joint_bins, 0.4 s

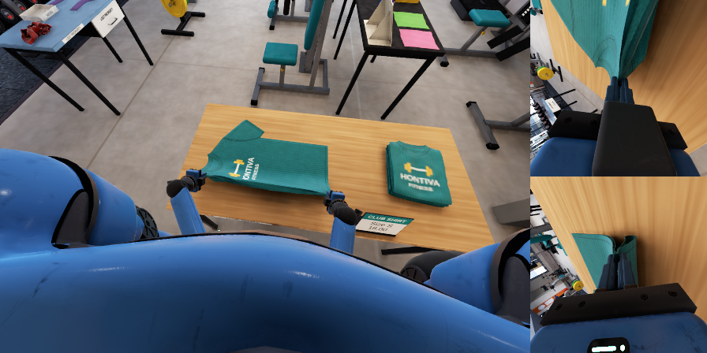R joints 11 -24 113 9 -48 -104, 423 -254 83, 66 0 -76, -76 0 -66, 7. L joints 37 -15 108 26 -61 -134, 430 373 92, 65 0 -76, -76 0 -65, 5. Torso joints 780. Base. Camera 91 9 885, 43 6 -90, 15 -99 0

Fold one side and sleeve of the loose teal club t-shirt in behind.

128 133 131 125 104 130 22 127 130 129 120 116 135 0 128 128 128 128
